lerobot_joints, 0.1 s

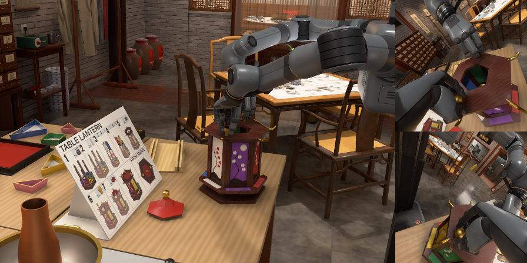R joints 78 51 -76 100 123 -65 -66, 493 -18 259, 0 0 -100, -51 86 0, 17, tips 16 30 123, 25 63 125, 6 64 124, -13 40 60. L joints 77 83 -91 127 80 -31 11, 519 153 249, -1 1 -100, -61 79 1, 10, tips 18 -34 122, 25 -61 124, 6 -60 122, -13 -40 61. Torso joints 790. Base. Camera 287 1460 712, 23 -91 -33, -97 -26 3
{"right_j1.pos": 78.1, "right_j2.pos": 51.4, "right_j3.pos": -75.8, "right_j4.pos": 99.9, "right_j5.pos": 122.8, "right_j6.pos": -65.2, "right_j7.pos": -65.8, "right_grip.pos": 18, "right_thumb_x.pos": 15.7, "right_thumb_y.pos": 29.8, "right_thumb_z.pos": 123.3, "right_index_x.pos": 25.0, "right_index_y.pos": 63.5, "right_index_z.pos": 124.5, "right_middle_x.pos": 5.6, "right_middle_y.pos": 64.1, "right_middle_z.pos": 124.4, "right_ring_x.pos": -13.3, "right_ring_y.pos": 40.3, "right_ring_z.pos": 59.9, "left_j1.pos": 76.7, "left_j2.pos": 83.4, "left_j3.pos": -91.4, "left_j4.pos": 126.5, "left_j5.pos": 80.0, "left_j6.pos": -31.4, "left_j7.pos": 10.7, "left_grip.pos": 10, "left_thumb_x.pos": 17.5, "left_thumb_y.pos": -34.2, "left_thumb_z.pos": 121.8, "left_index_x.pos": 24.8, "left_index_y.pos": -60.6, "left_index_z.pos": 123.9, "left_middle_x.pos": 5.6, "left_middle_y.pos": -60.1, "left_middle_z.pos": 122.3, "left_ring_x.pos": -13.3, "left_ring_y.pos": -40.5, "left_ring_z.pos": 60.7, "t1.pos": 789.9, "forward.pos": 0.0, "left.pos": 0.0, "turn_left.pos": 0.0}

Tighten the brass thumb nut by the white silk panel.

{"right_j1.pos": 78.4, "right_j2.pos": 57.4, "right_j3.pos": -78.8, "right_j4.pos": 108.8, "right_j5.pos": 116.1, "right_j6.pos": -52.1, "right_j7.pos": -46.9, "right_grip.pos": 2, "right_thumb_x.pos": 18.8, "right_thumb_y.pos": 45.3, "right_thumb_z.pos": 118.8, "right_index_x.pos": 24.0, "right_index_y.pos": 55.9, "right_index_z.pos": 122.5, "right_middle_x.pos": 5.6, "right_middle_y.pos": 57.5, "right_middle_z.pos": 121.9, "right_ring_x.pos": -13.2, "right_ring_y.pos": 40.8, "right_ring_z.pos": 57.9, "left_j1.pos": 77.3, "left_j2.pos": 80.0, "left_j3.pos": -86.4, "left_j4.pos": 118.5, "left_j5.pos": 108.0, "left_j6.pos": -37.9, "left_j7.pos": -26.4, "left_grip.pos": 0, "left_thumb_x.pos": 17.1, "left_thumb_y.pos": -44.7, "left_thumb_z.pos": 118.7, "left_index_x.pos": 24.3, "left_index_y.pos": -54.1, "left_index_z.pos": 122.3, "left_middle_x.pos": 5.6, "left_middle_y.pos": -57.6, "left_middle_z.pos": 121.8, "left_ring_x.pos": -13.2, "left_ring_y.pos": -41.0, "left_ring_z.pos": 58.2, "t1.pos": 790.4, "forward.pos": 0.0, "left.pos": 0.0, "turn_left.pos": 0.0}
